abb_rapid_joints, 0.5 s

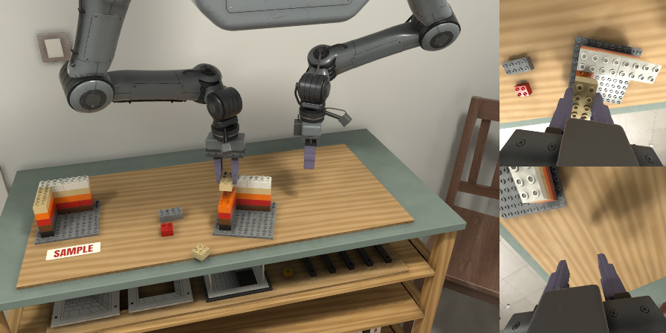R joints 22 45 -80 115 -62 -57 72, 182 -169 152, 0 0 -100, 92 -38 0, 47. L joints 18 26 -77 105 -76 -66 129, 166 68 144, 0 0 -100, -38 -92 0, 31. Torso joints 698. Base. Camera -861 287 787, 83 -23 -50, -27 -96 -1
T_ROB_R: MoveAbsJ [22.0,45.1,-80.3,114.8,-61.6,-57.1,71.9], vmax, fine, tool0;
T_ROB_R: g_MoveTo 46.6;
T_ROB_L: MoveAbsJ [17.8,26.0,-77.0,105.3,-75.7,-66.2,129.2], vmax, fine, tool0;
T_ROB_L: g_MoveTo 30.5;
Set_torso [698.4];
Set_base [0.0,0.0,0.0];

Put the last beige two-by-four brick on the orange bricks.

T_ROB_L: MoveAbsJ [19.2,26.6,-80.6,101.0,-63.5,-63.9,119.4], vmax, fine, tool0;
T_ROB_L: g_MoveTo 0.2;
